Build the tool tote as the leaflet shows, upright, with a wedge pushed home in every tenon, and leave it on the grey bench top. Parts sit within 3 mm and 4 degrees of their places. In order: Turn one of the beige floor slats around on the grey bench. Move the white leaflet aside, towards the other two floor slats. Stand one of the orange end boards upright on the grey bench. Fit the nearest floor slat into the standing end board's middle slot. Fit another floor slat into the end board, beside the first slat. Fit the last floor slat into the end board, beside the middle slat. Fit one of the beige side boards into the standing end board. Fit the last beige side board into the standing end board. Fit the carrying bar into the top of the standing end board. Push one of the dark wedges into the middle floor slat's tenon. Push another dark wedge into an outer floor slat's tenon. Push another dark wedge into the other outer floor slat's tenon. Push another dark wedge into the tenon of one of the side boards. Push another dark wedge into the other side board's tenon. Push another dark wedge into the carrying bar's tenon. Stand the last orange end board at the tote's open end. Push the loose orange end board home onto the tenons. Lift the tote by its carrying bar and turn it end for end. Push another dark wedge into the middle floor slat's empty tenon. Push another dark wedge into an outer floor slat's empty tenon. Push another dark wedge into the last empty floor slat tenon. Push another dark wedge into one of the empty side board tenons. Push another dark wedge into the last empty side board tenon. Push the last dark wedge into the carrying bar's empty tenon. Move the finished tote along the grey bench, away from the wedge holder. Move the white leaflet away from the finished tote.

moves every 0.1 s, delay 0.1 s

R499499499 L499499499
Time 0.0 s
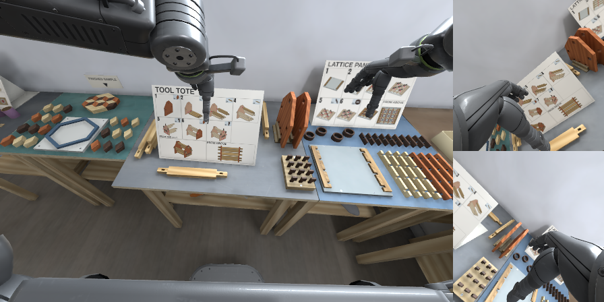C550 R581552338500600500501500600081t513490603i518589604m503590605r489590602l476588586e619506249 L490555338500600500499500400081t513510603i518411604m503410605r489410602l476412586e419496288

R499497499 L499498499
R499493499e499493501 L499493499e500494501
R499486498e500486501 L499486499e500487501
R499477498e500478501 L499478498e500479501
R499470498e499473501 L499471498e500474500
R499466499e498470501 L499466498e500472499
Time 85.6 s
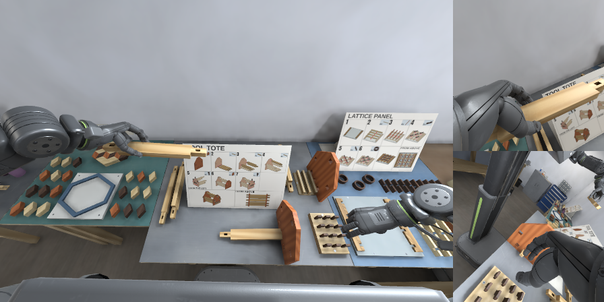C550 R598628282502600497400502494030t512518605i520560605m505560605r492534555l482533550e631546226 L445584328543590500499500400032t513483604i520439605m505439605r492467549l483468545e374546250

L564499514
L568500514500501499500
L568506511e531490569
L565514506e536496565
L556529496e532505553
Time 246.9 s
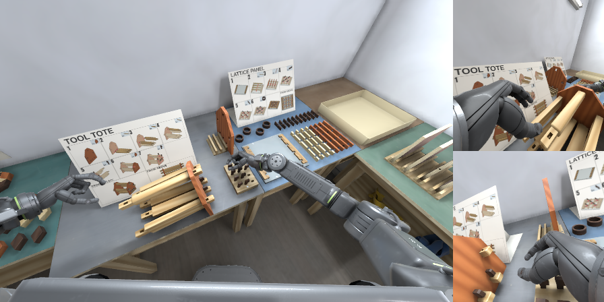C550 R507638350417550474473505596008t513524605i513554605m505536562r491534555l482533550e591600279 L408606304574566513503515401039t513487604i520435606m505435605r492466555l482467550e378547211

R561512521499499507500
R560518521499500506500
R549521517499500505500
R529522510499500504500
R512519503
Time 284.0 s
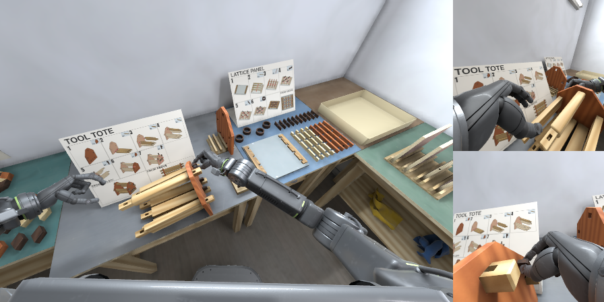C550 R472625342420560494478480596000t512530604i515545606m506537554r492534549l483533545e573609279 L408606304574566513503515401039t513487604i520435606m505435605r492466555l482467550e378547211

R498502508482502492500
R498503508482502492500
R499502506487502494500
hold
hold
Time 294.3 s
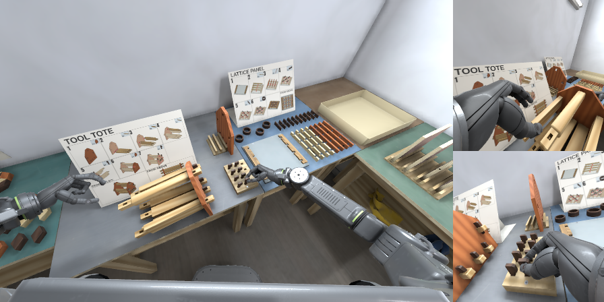C550 R525647338419553475472503596000t512532604i514547606m505536554r492534549l483532546e602601265 L408606304574566513503515401039t513487604i520435606m505435605r492466555l482467550e378547211

R487472491497501497500e517478511
R483473488496501496500e516476514
R480472486496500496500
R475468482494500494500
R468464478493500493500
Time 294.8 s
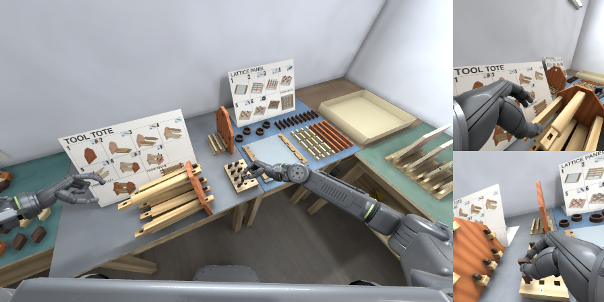C550 R518634334422556473473509596000t512532604i514547606m505536554r492534549l483532546e609590270 L408606304574566513503515401039t513487604i520435606m505435605r492466555l482467550e378547211

R459463473492500492500
R453466470491501491500
R449475468491501491500
R449484468492502491500
R452493471493501492500
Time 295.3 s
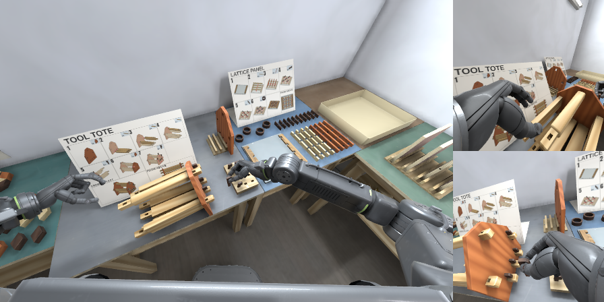C550 R503623324429561466474522594000t512532604i514547606m505536554r492534549l483532546e605590276 L408606304574566513503515401039t513487604i520435606m505435605r492466555l482467550e378547211

R458498474494501494500
R465502479
R473504484
R483503490499500499500
hold
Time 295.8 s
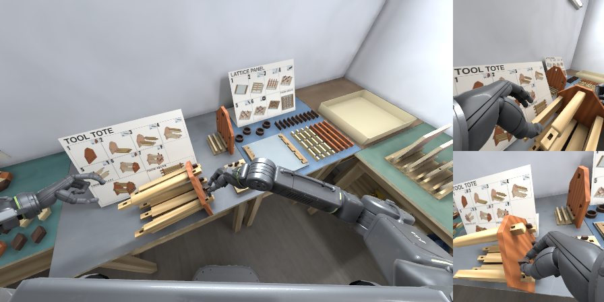C550 R486622313433564463478531593000t512532604i514547606m505536554r492534549l483532546e591598282 L408606304574566513503515401039t513487604i520435606m505435605r492466555l482467550e378547211

hold
hold
hold
R499500498501502496500
R498501497501503493500
R497501496501503493500
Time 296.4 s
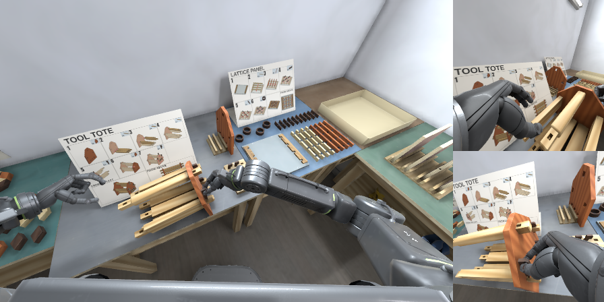C550 R484622313434565463479531593000t512532604i514547606m505536554r492534549l483532546e589598282 L408606304574566513503515401039t513487604i520435606m505435605r492466555l482467550e378547211

R499502497
R500503498
R501503499500500499500
R500503499
R500502500
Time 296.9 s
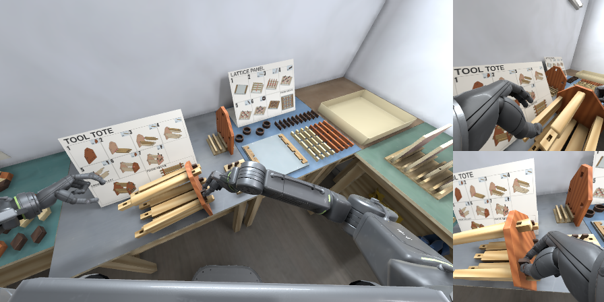C550 R484624312437570465483532593000t512533604i514547606m505536554r492534549l483532546e587599283 L408606304574566513503515401039t513487604i520435606m505435605r492466555l482467550e378547211

hold
R500501501
R500501501
R500501501
R500501499503499501500
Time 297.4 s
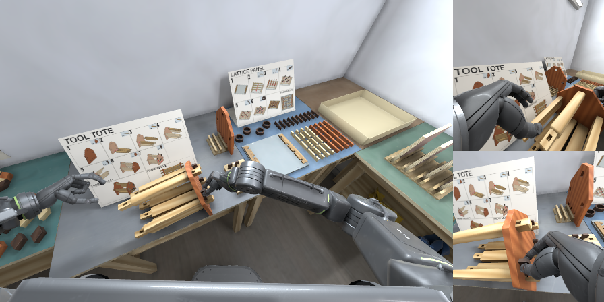C550 R483624313438570465483532593000t512533604i514547606m505536554r492534549l483532546e587599283 L408606304574566513503515401039t513487604i520435606m505435605r492466555l482467550e378547211

R501502497506499503500
R503502494511498505500
R504503491515498507500
R505504489518498508500
R505504489519497508500
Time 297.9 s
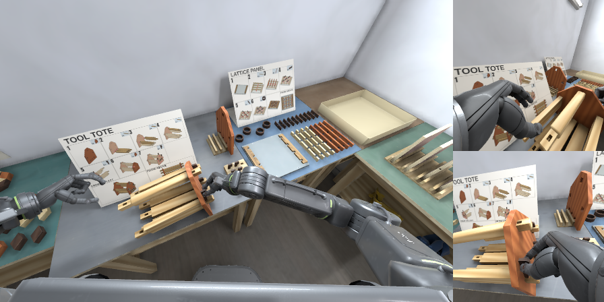C550 R484625312435570470480522596000t512533604i514547606m505536554r492534549l483532546e589601280 L408606304574566513503515401039t513487604i520435606m505435605r492466555l482467550e378547211

R504504491514498506500
hold
R501501497
hold
hold
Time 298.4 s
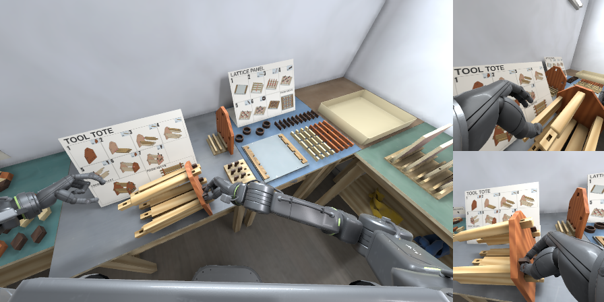C550 R485626310430569481477504597000t512533604i514547606m505536554r492534549l483532546e593603273 L408606304574566513503515401039t513487604i520435606m505435605r492466555l482467550e378547211

hold
hold
R500500498501500499500t501504499i500494498m500500508r500500506l499501504
Rt503516494i503483493m500500506r500500504l499501503
R500500498502500499500t504527486i505472485m500501502r500501501l500501500
R500500498502501498500t506531483i507469482m500500497r500500498
